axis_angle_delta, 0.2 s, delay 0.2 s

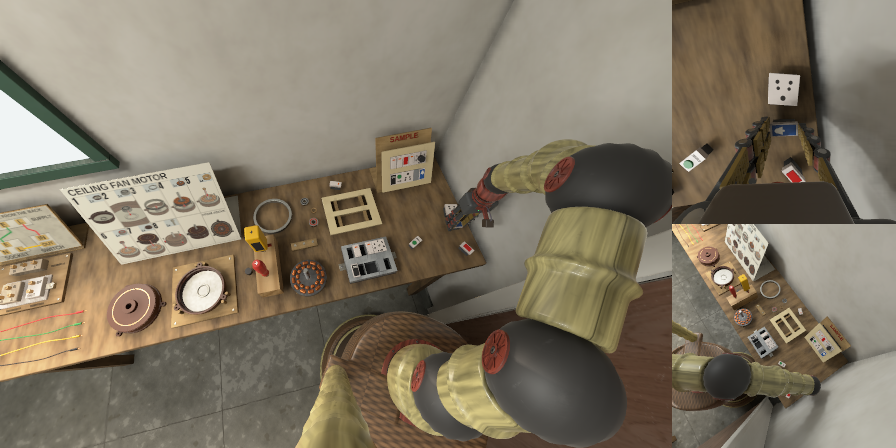R 569 -58 43, 0 0 -100, 44 -90 0, 44. Camera 35 212 912, 39 15 -91, 35 -94 0

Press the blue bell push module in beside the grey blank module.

position: -0.2 0.2 2.0; rotation: 0.01 0.30 -0.96 0.3; gripper: 3.4
